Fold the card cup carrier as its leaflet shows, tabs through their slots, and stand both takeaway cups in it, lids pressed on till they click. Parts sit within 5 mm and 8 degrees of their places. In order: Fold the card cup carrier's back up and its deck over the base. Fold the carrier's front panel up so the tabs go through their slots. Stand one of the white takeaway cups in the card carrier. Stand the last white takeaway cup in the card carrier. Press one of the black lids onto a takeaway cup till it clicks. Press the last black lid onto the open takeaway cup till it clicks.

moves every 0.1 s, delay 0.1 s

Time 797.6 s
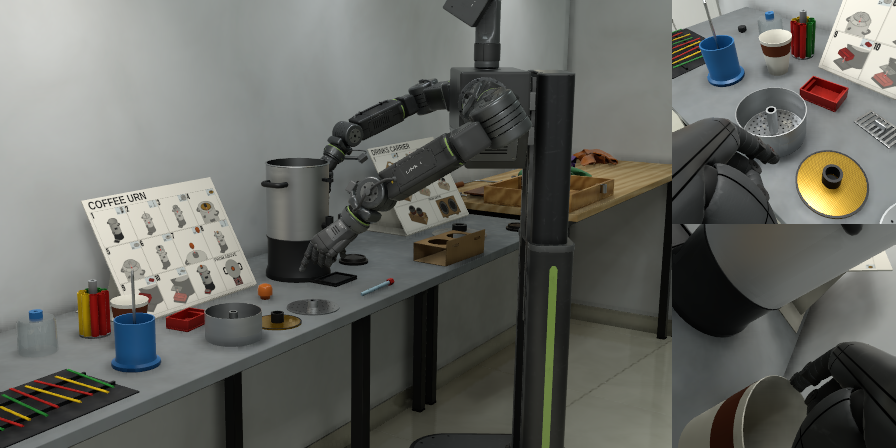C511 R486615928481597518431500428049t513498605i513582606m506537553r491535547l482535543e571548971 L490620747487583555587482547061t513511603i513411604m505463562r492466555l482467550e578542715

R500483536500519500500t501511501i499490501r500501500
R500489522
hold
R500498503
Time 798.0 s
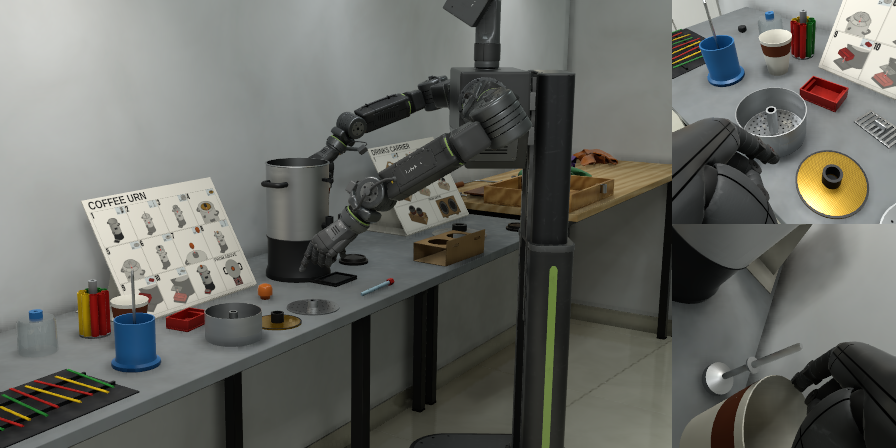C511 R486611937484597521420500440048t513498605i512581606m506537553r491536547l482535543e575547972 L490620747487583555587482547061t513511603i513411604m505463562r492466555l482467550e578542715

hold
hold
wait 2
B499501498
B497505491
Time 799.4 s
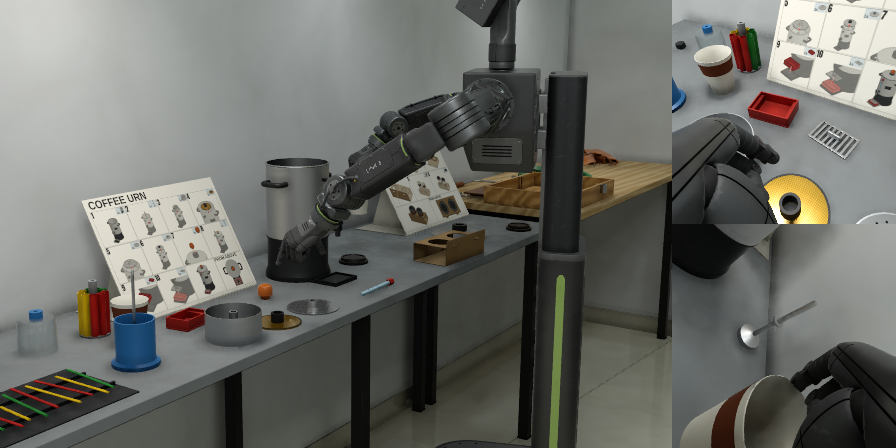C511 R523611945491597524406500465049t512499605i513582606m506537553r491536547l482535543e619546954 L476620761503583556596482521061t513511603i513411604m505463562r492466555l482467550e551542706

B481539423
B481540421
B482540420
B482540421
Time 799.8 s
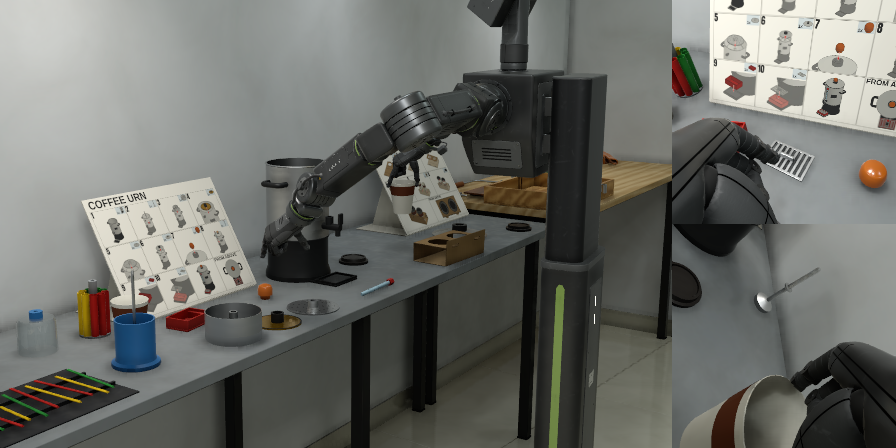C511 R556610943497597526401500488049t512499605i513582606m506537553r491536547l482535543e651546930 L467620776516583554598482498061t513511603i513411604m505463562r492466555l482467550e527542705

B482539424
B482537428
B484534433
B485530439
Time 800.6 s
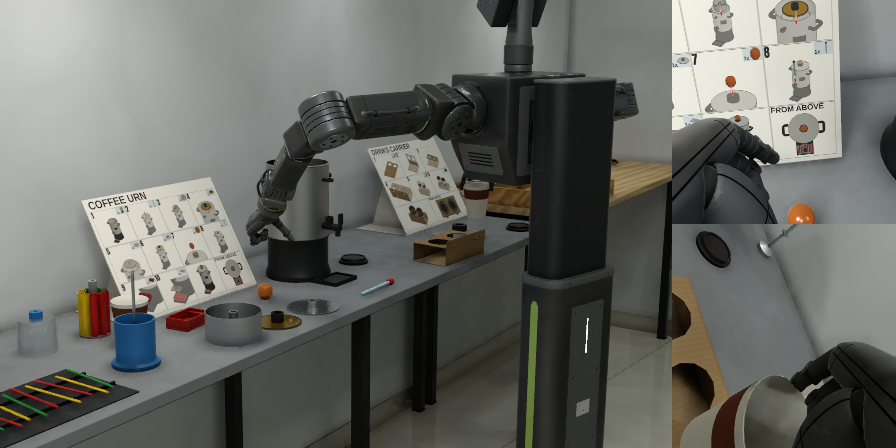C511 R602610927506597525403500523049t512499605i513582606m506537553r491536547l482535543e685546884 L460621800534583545592482464061t513511603i513411604m505463562r492466555l482467550e493542712

L501499500 B496507485
hold
hold
hold
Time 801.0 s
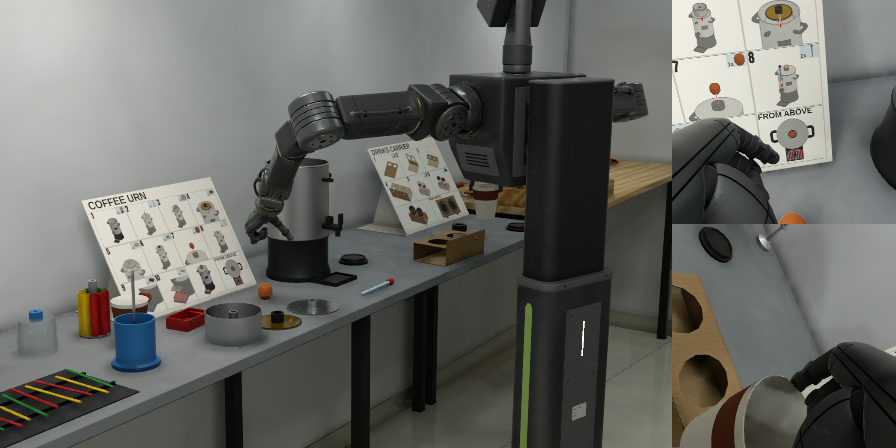C511 R606610924507597525404500526049t512499605i513582606m506537553r491536547l482535543e689546876 L459621803535583544590482461061t513511603i513411604m505463562r492466555l482467550e488542715

hold
hold
R485502495500500501500
R469506494
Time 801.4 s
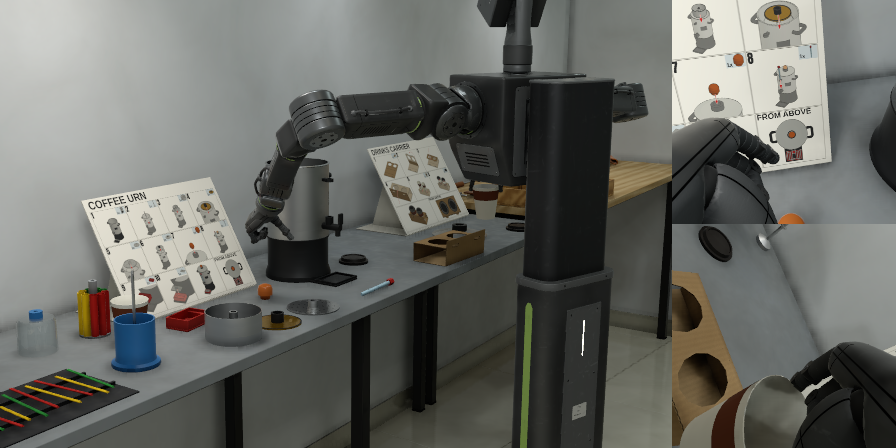C511 R606611924507597525404500526049t512499605i513582606m506537553r491536547l482535543e689546876 L460620803535583544590482461061t513511603i513411604m505463562r492466555l482467550e488542714

R457510492499500502500t502510501i500491501
R454513492499500502500
R463520492
R475527494500500502500
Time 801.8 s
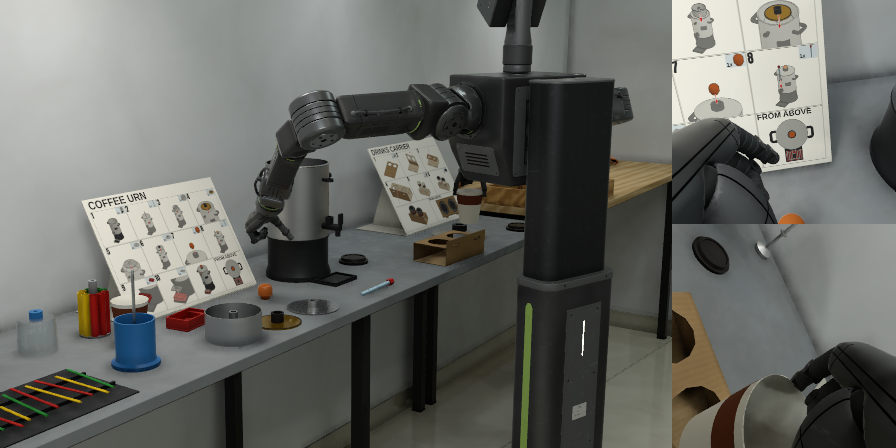C511 R591615922505597524404499526048t514499605i513581606m506537553r491536547l482535543e679551883 L459621803535583544590482461061t513511603i513411604m505463562r492466555l482467550e488542714

R488534496t499511501
R496537498
R500539499
R500537499
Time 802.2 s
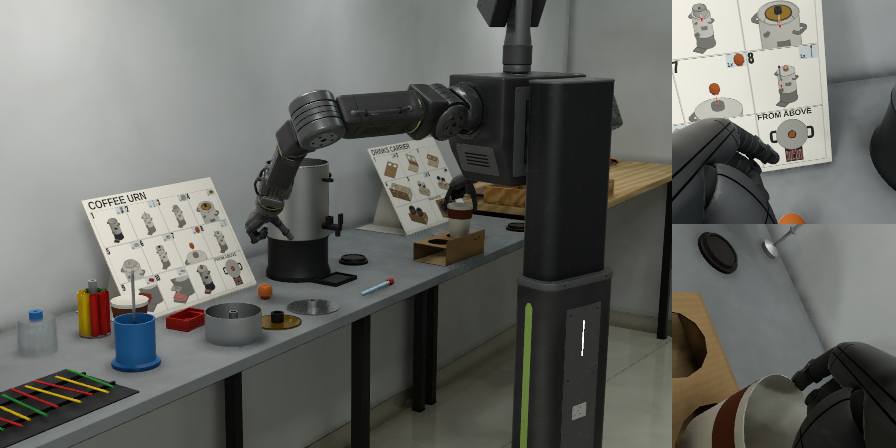C511 R588625921504597524404497526048t513499605i513582605m506537553r491536547l482535543e675555885 L459620803535583544590482461061t513511603i513411604m505463562r492466555l482467550e488542714

R500530499
R501521499t500507501i500493502
R501512499t500502501i500498501
R501505499t500499500i500499500
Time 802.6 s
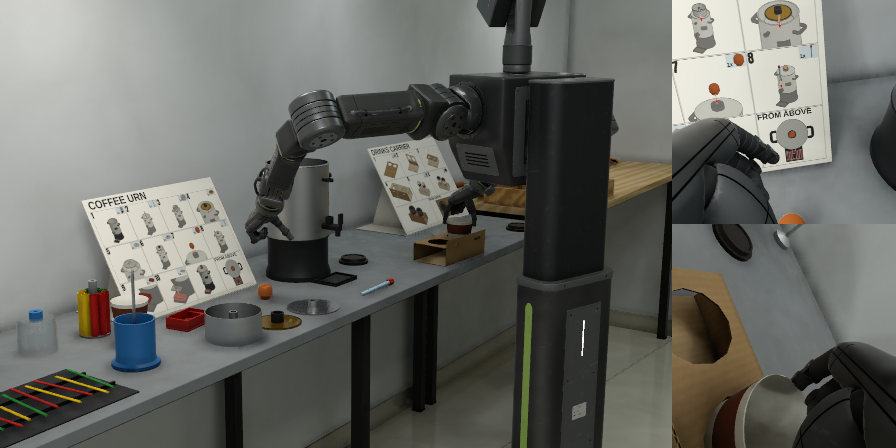C511 R588635921504597524404497526050t512498605i513583606m506537553r491536547l482535543e672560885 L459621803535583544590482461061t513511603i513411604m505463562r492466555l482467550e488542714

Rt500499500i500501500
Rt500499500
Rt500499500i500502500
Rt500495499i500504499m500500501r500499501l500500501
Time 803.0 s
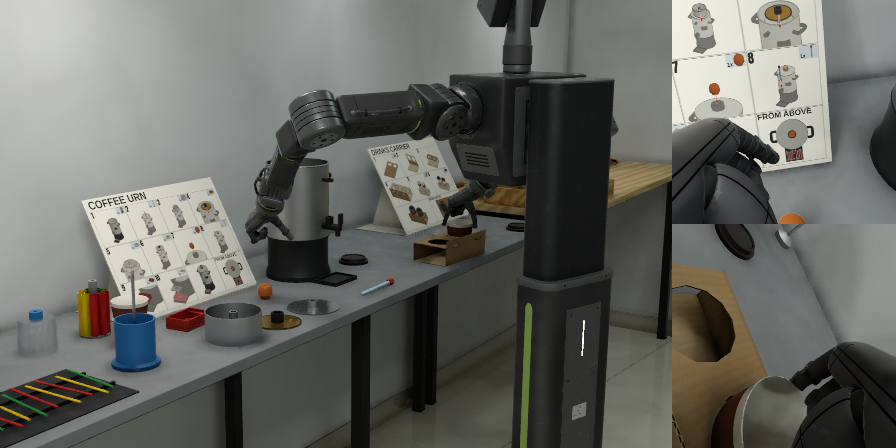C511 R588636921504597524404497526053t512495604i513585605m506537553r491536547l482535543e672560885 L459621803535583544590482461061t513511603i513411604m505463562r492466555l482467550e488542714

Rt501493498i501505498m500499505l501498502
Rt500495499i500504499m500499506r500499505l500499504
Rm500499506r500499504l500499503
Rm500500504
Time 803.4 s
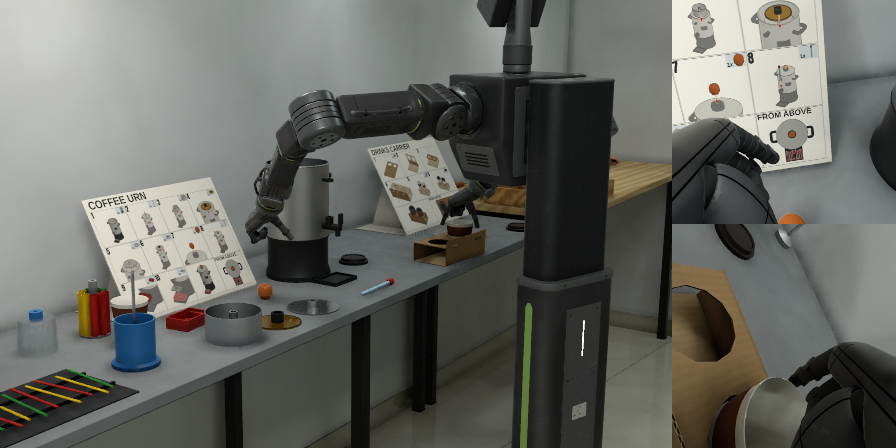C511 R588636921504597524404497526061t512489603i513590603m506536559r491534551l482533546e672560885 L459621803535583544590482461061t513511603i513411604m505463562r492466555l482467550e488542714

Ri500499500m500500503r500499503l500500501
Rl501500501
Rl501500501
Rr500500502l501500501
Rl500500501
Rl500500501
Rl500500501
Rl500500501
Rl500500501
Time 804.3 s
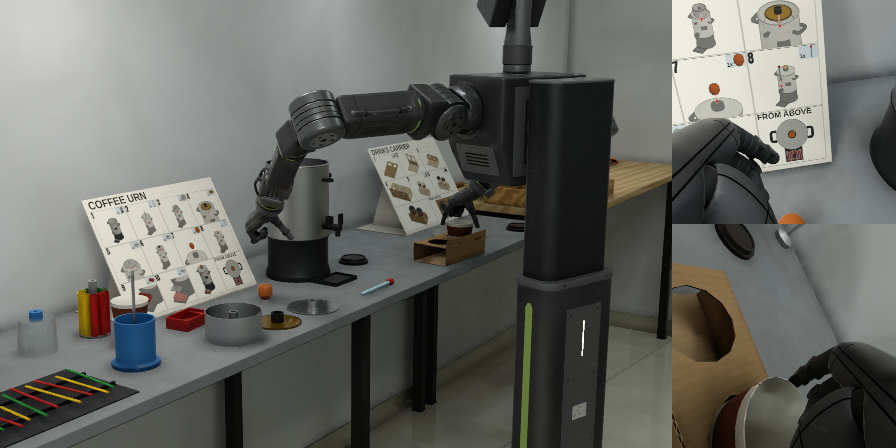C511 R588636921504597524404497526060t512489603i513589603m506536562r492533555l482533550e672560885 L459621803535583544590482461061t513511603i513411604m505463562r492466555l482467550e488542714

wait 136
R500488497 L491500483500492501500
R498477495 L481501467499484502500
R496469500496503502500e501485503 L474501454499478503500
R495468508492505503500 L472501450499476503500
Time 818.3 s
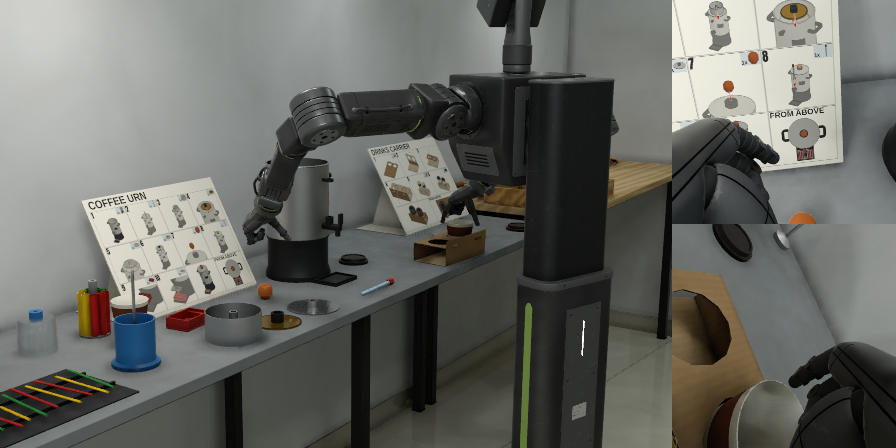C511 R587632920504597524404497526060t512489603i513589603m506536562r492533555l482533550e673558885 L455621797530583547594483470061t513511603i513411604m505463562r492466555l482467550e490538712

R494473521487508505500 L471501449499475504500
R492479530484510507500 L470501449499474504500
R492483536482512508500 L470501449499474504500
R491485538481513508500 L471501450500474503500
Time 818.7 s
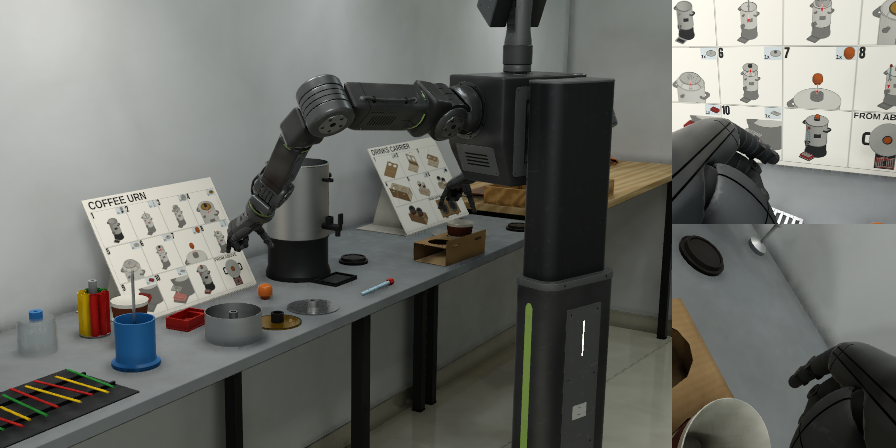C511 R585624927500600509407496536060t512489603i513589603m506536562r492533555l482533550e670554887 L445621781512585552599487498061t513511603i513411604m505463562r492466555l482467550e494534708

R492485539480513508500 L471502449500474503500
R491485538480513509500 L471502449499474504500
R491486538481513509500 L471502450499475504500
R492487536482512509500 L470501450499475504500
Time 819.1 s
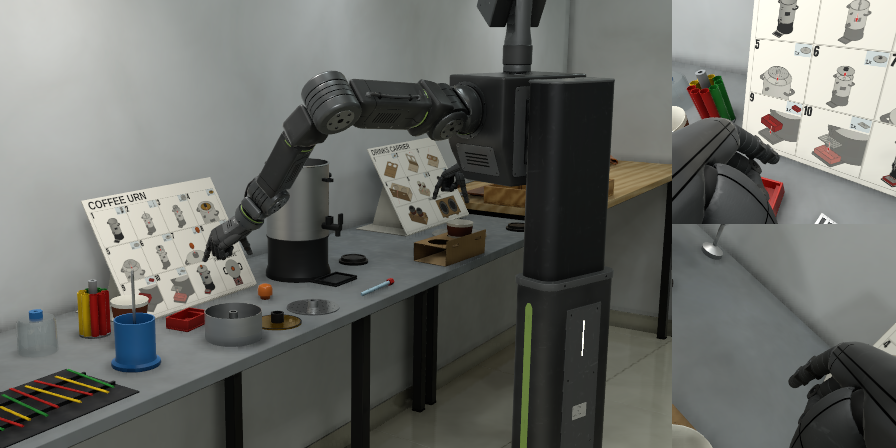C511 R582619939491599487413498550060t512489603i513589603m506536562r492533555l482533550e661556890 L434622764494585552596491527061t513511603i513411604m505463562r492466555l482467550e496533705

R495490525487509507500 L470501450499475503500
R498494513 L471502450499474503500
L471502451498474503500
L471502450498474504500
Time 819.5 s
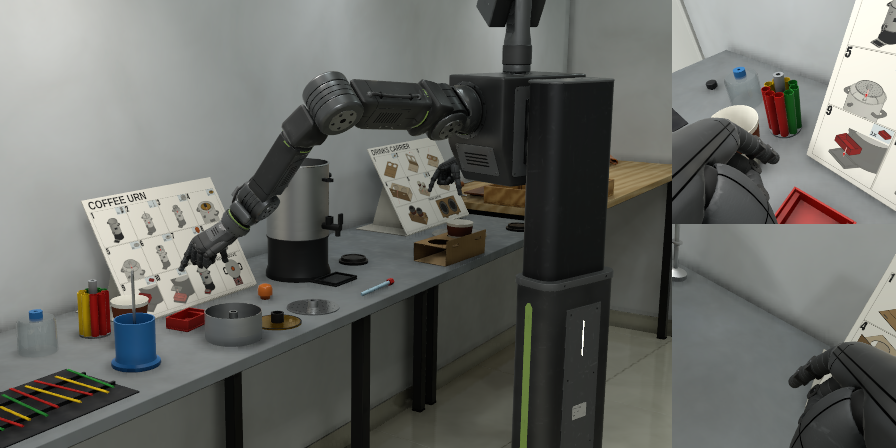C511 R579616947482595475418500558060t512489603i513589603m506536562r492533555l482533550e656558892 L425623750478585548586493550061t513511603i513411604m505463562r492466555l482467550e496533705

L471501451498475504500
L470502451499475504500
L470502452499475503500
L472501454499475503500
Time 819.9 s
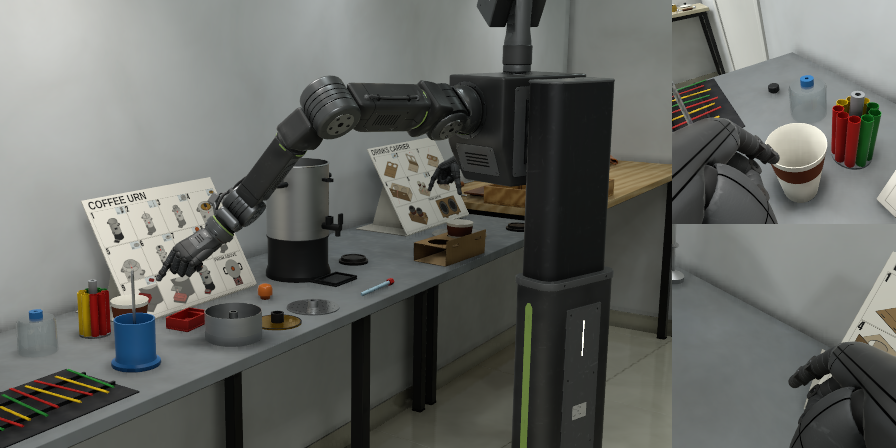C511 R579616947482595475419500558060t512489603i513589603m506536562r492533555l482533550e656558892 L414624733463584539569497573061t513511603i513411604m505463562r492466555l482467550e495536707

L481501467499482502500
L490500482499490502500
hold
hold
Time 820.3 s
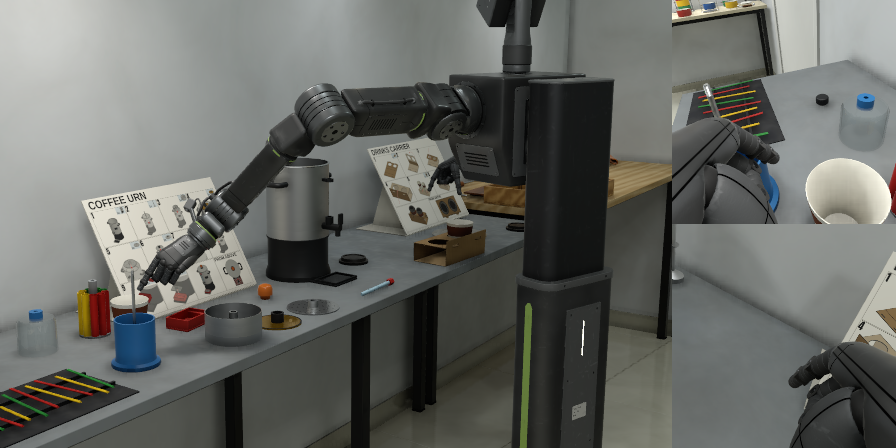C511 R579616947482595475419500558060t512489603i513589603m506536562r492533555l482533550e656558892 L406624721453583528551500586061t513511603i513411604m505463562r492466555l482467550e492539709

hold
hold
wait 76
L499500500
L490505502
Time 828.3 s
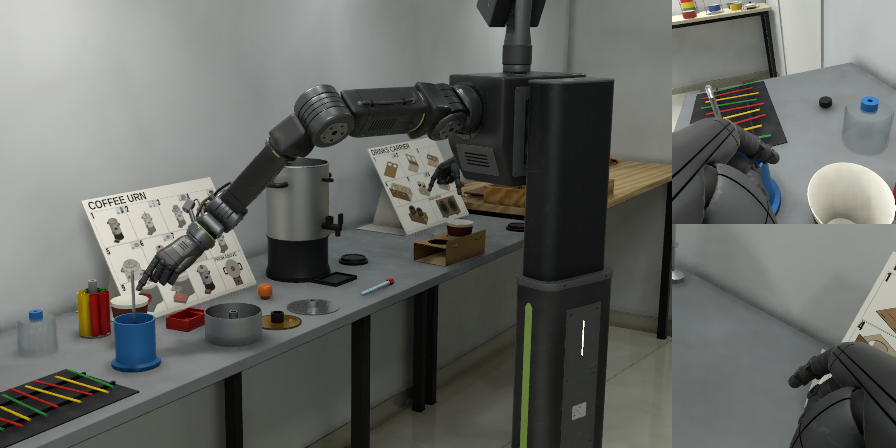C511 R579616947482595475419500558060t512489603i513589603m506536562r492533555l482533550e656558892 L406624721452583528550500586061t513511603i513411604m505463562r492466555l482467550e492540709

L479512504
L470517506
L468519506
L473519506
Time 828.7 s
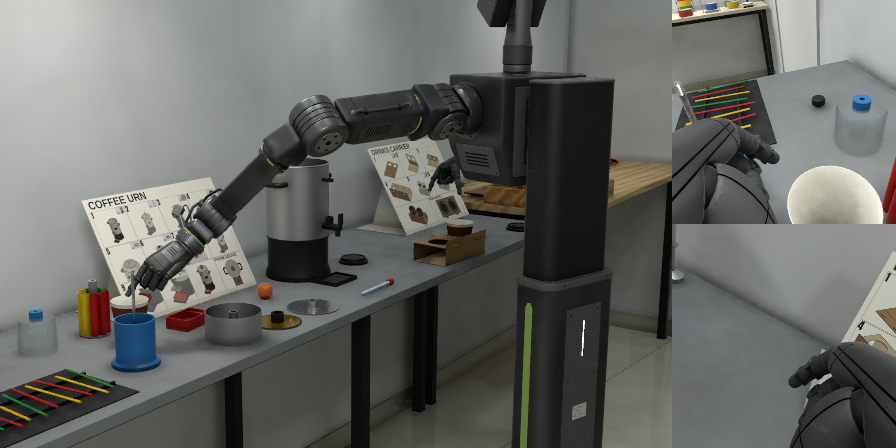C511 R579616947482595475419500558060t512489603i513589603m506536562r492533555l482533550e656558892 L397629722453584528551500586061t513511603i513411604m505463562r492466555l482467550e488548716

L480517505
L487515504
L492513504
L496509503
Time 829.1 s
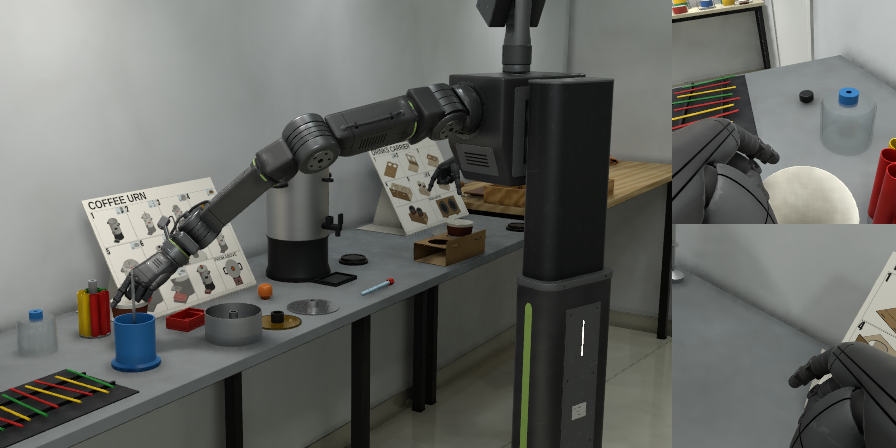C511 R579616947482595475419500558060t512489603i513589603m506536562r492533555l482533550e656558892 L392634724452583528551500586061t513511603i513411604m505463562r492466555l482467550e485554721

L499505501
hold
Lt500492502i500503501
Lt500487502i500508502
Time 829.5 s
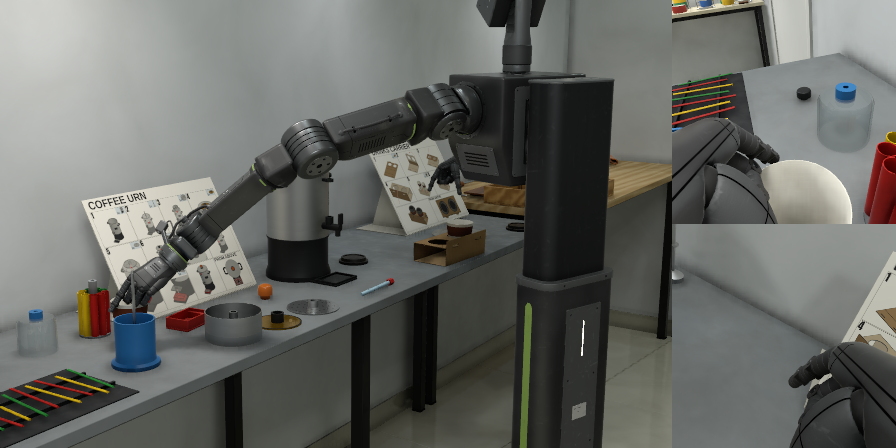C511 R579616947482595475419500558060t512489603i513589603m506536562r492533555l482533550e656558892 L391636724452583528550500586060t513509603i513412604m505463562r492466555l482467550e485557724

Lt500484501i500511501
Lt499500500i500512500
Lt499499500i500503501
Lt500493501i500506502m500500498r500500498l500500498
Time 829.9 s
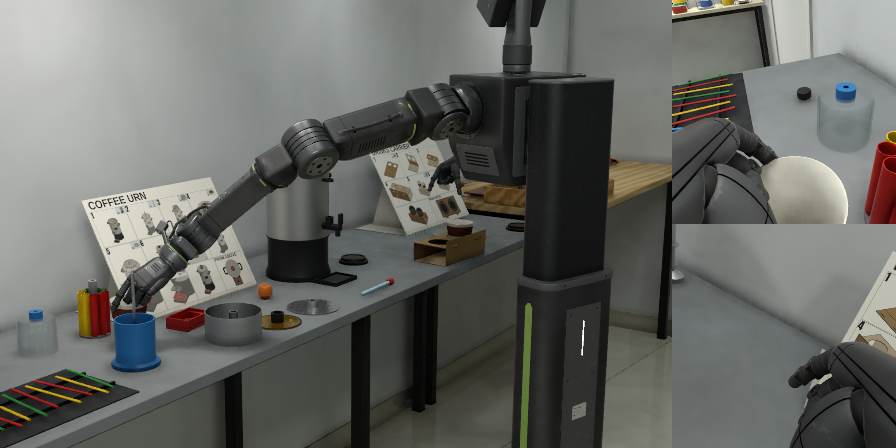C511 R579616947482595475419500558060t512489603i513589603m506536562r492533555l482533550e656558892 L391636724452583528550500586050t513504604i513420605m505463562r492466555l482467550e485557724

Lt501485502i500506502m500500497
Lt500488502i500509502r500500497
Lt500489501i500512501m500500497l501500498
Lr500500498
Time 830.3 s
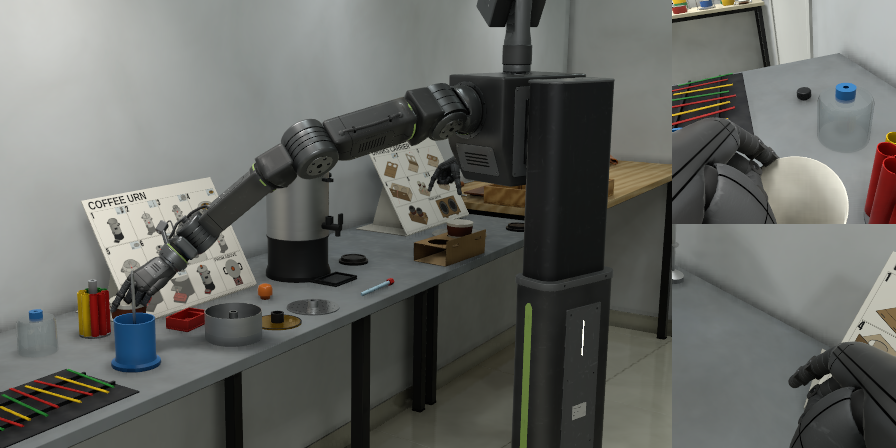C511 R579616947482595475419500558060t512489603i513589603m506536562r492533555l482533550e656558892 L391636724452583528550500586048t513501605i513417606m505463559r492466553l482467548e485557724

Lm500500497r500500498l501500498
Lr500500498l500500498
hold
Li501509501m500500498r500500498l500500498
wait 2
Lm500499498r500499498l500499499
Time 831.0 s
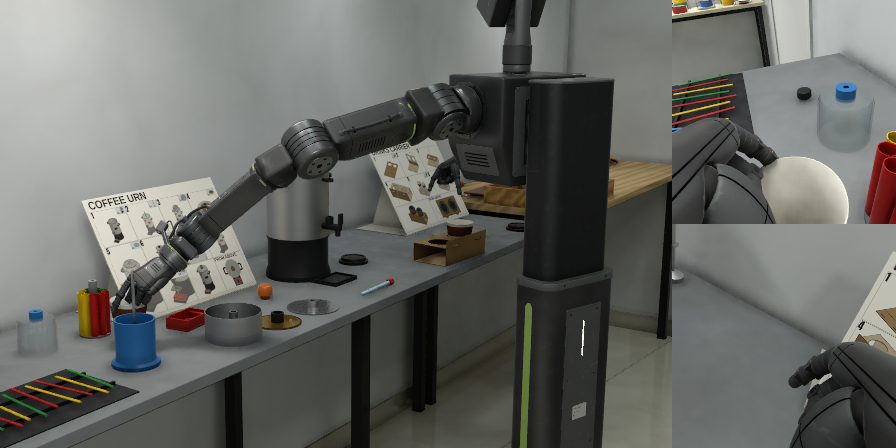C511 R579616947482595475419500558060t512489603i513589603m506536562r492533555l482533550e656558892 L391636724452583528550500586048t513501605i513420605m505462554r492466549l482467544e485557724

hold
hold
hold
hold
hold
hold
hold
hold
hold
hold
Li500510502r499499499l500499499
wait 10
Lt501489501r500499500
hold
hold
hold
hold
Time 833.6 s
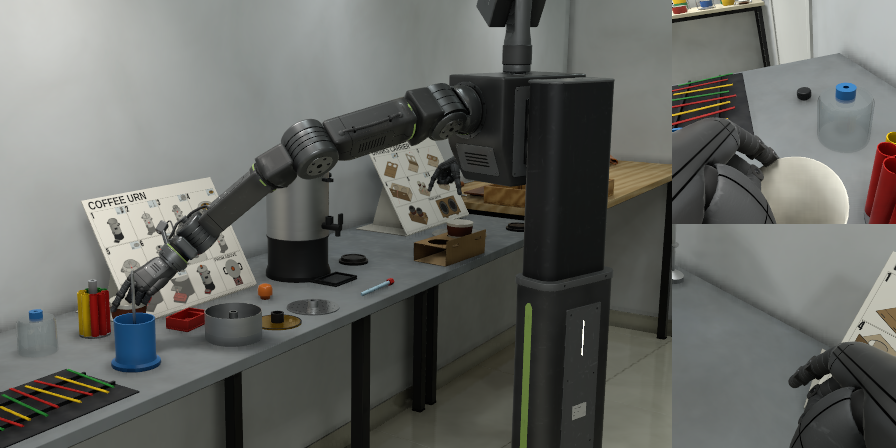C511 R579616947482595475419500558060t512489603i513589603m506536562r492533555l482533550e656558892 L391636724452583528550500586048t513501605i513419606m505462553r491464547l482465543e485557724

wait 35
Lt502489501i499510501
hold
hold
hold
hold
Lt500489501
hold
